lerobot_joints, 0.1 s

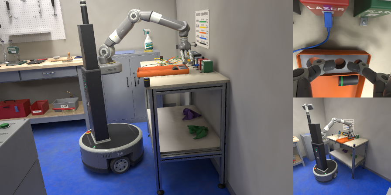R joints 36 41 0 71 -31 77 56, 576 -436 925, -6 -15 -99, -35 -92 16, 26, tips 0 -28 161, 30 125 157, 0 22 160, -30 123 158. Torso joints 661. Base. Camera -406 -2128 1274, 34 89 -30, 93 -37 -8
{"j1.pos": 36.4, "j2.pos": 41.1, "j3.pos": -0.5, "j4.pos": 71.5, "j5.pos": -30.9, "j6.pos": 77.1, "j7.pos": 56.0, "grip.pos": 17, "thumb_x.pos": 0.0, "thumb_y.pos": -27.7, "thumb_z.pos": 160.8, "index_x.pos": 30.3, "index_y.pos": 124.7, "index_z.pos": 156.8, "middle_x.pos": 0.0, "middle_y.pos": 21.8, "middle_z.pos": 159.9, "ring_x.pos": -30.3, "ring_y.pos": 123.2, "ring_z.pos": 158.4, "t1.pos": 660.5, "forward.pos": 0.0, "left.pos": 0.0, "turn_left.pos": 0.0}

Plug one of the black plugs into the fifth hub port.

{"j1.pos": 40.0, "j2.pos": 40.0, "j3.pos": 1.7, "j4.pos": 70.6, "j5.pos": -27.0, "j6.pos": 81.7, "j7.pos": 51.3, "grip.pos": 15, "thumb_x.pos": 0.0, "thumb_y.pos": -25.2, "thumb_z.pos": 158.2, "index_x.pos": 30.3, "index_y.pos": 125.1, "index_z.pos": 156.4, "middle_x.pos": 0.0, "middle_y.pos": 21.4, "middle_z.pos": 160.3, "ring_x.pos": -30.3, "ring_y.pos": 125.7, "ring_z.pos": 155.9, "t1.pos": 660.6, "forward.pos": -0.2, "left.pos": 0.0, "turn_left.pos": 0.0}
